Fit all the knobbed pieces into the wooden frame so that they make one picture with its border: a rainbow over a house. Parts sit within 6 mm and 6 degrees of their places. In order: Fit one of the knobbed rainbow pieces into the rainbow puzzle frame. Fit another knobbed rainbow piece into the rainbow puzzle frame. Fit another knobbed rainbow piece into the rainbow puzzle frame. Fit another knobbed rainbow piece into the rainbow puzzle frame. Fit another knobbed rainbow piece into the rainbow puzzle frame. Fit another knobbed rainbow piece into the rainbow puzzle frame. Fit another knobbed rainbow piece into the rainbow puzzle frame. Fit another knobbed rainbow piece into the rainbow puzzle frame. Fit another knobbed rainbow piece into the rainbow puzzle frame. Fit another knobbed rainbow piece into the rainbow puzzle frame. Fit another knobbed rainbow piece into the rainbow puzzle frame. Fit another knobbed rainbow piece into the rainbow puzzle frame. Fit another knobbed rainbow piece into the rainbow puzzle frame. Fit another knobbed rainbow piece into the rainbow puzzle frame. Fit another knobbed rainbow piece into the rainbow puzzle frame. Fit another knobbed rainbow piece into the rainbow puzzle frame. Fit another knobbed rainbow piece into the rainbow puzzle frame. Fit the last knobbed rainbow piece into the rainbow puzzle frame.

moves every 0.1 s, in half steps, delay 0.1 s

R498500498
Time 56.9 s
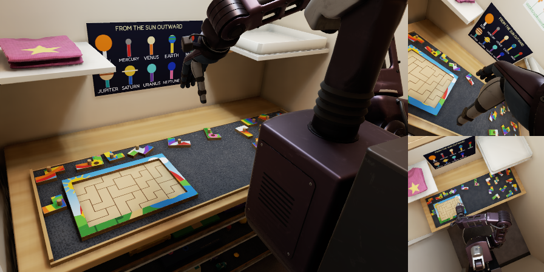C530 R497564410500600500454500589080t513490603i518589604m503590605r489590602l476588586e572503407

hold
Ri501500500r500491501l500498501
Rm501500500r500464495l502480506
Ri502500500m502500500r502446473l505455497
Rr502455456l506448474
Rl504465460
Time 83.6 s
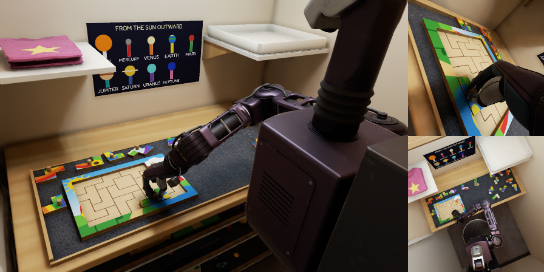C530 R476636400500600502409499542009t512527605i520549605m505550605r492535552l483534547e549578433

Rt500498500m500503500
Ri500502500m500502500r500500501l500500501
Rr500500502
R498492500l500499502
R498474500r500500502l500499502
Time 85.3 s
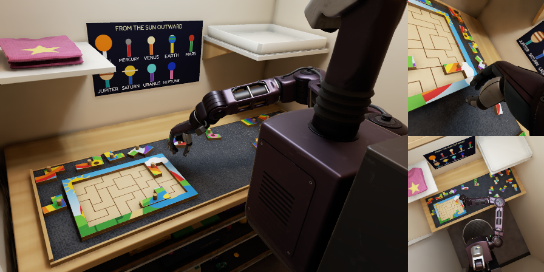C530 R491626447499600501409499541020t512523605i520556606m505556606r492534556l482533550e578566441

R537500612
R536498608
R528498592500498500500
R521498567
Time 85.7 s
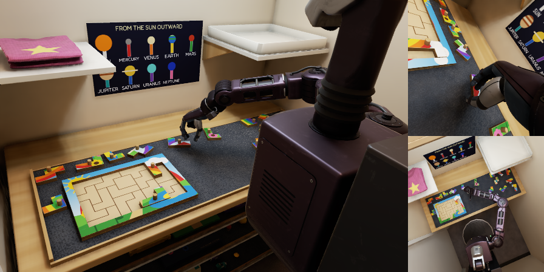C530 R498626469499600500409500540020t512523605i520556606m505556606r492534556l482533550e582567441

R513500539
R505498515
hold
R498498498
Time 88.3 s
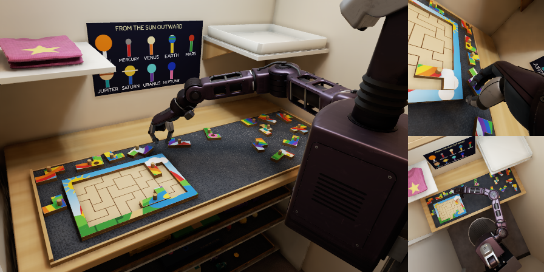C530 R468626450500600500400500496020t512523605i520556606m505556606r492534556l482533550e556568456

B496473561
B497477550
B497482539
B498488526
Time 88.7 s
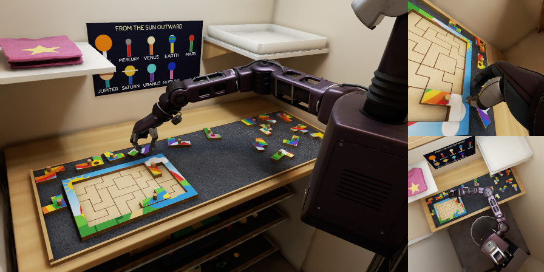C530 R460626440500600500402500482020t512523605i520556606m505556606r492534556l482533550e546568458

B499495513
hold
hold
hold
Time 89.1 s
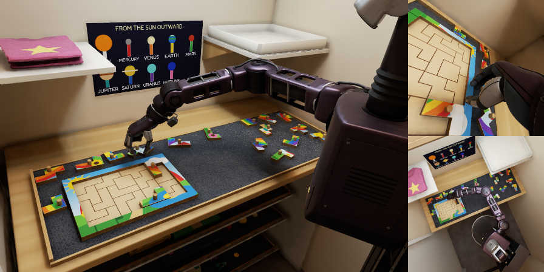C530 R459626437500600500402500479020t512523605i520556606m505556606r492534556l482533550e545568458

hold
hold
hold
hold
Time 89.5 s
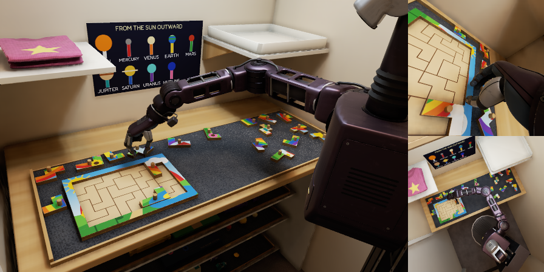C530 R459626438500600500402500479020t512523605i520556606m505556606r492534556l482533550e545568459

R498500514500508500500
R492504535500518500500
R484508568500534500500
R477512593500544500500
R476512597502546500500
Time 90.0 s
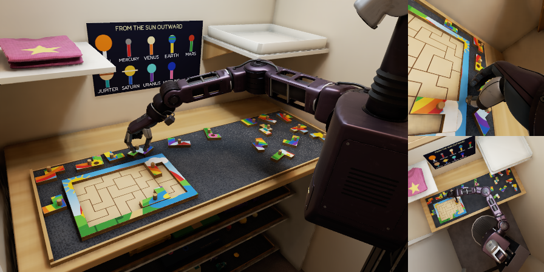C530 R456628450500600499400500499020t512523605i520556606m505556606r492534556l482533550e544569458

R479514582502540500500
R487512550502526500500
R494512523502512500500
R499506504502504500500
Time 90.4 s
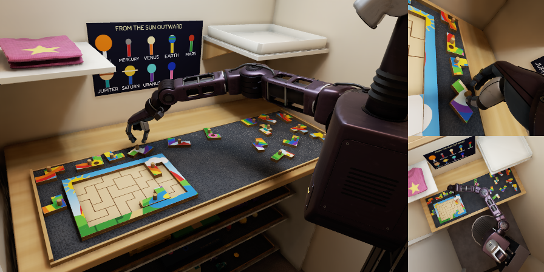C530 R453630462500600500402500518020t512523605i520556606m505556606r492534556l482533550e541572456

R500502500
hold
R501498496500500500500
R501498496
R498506498
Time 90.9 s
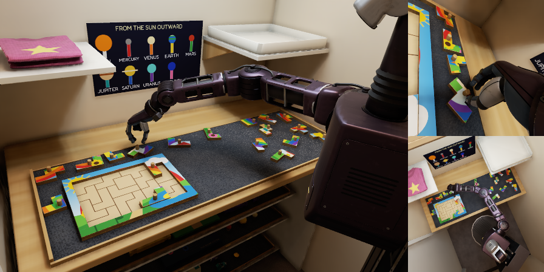C530 R453631463500600500402500520020t512523605i520556606m505556606r492534556l482533550e541572455

R496522497
R495530495t500502500i500498500m500498500
R497526495
R501516496t500506500i500494500m500494500
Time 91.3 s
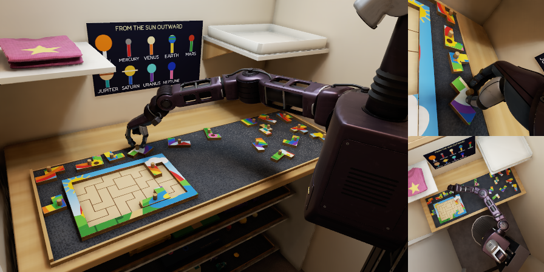C530 R452637463500600500402500520017t512525605i520554606m505554606r492534556l482533550e539575454

R502508498i500494500m500494500
Rt500505500i500494500m500494500
R500500498t500504499i500498499m500498499
Rt500504499i500498499m500498499r500500498l500500499
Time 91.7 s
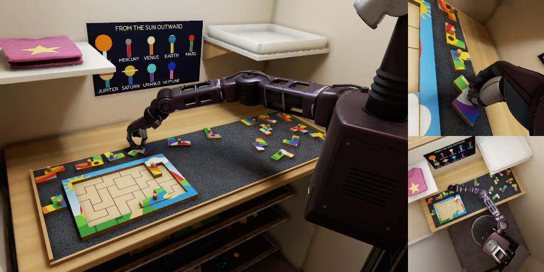C530 R452637463500600500402500520007t512529605i520549605m505549605r492533556l482533550e539576454

Rt500505499i500497499m500498499l500500498
Rm500497499r500500498
Rr500500498l500501498
Rt501504499
Rr500501499
hold
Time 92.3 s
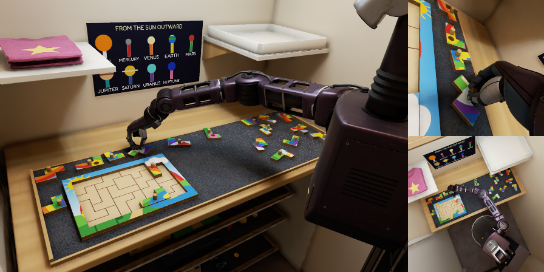C530 R452637463500600500402500520006t513530605i520548605m506549605r492534552l482534547e539576454

hold
R500480498e502480502
R501460496e505472507
R504448489500494500500e506470511
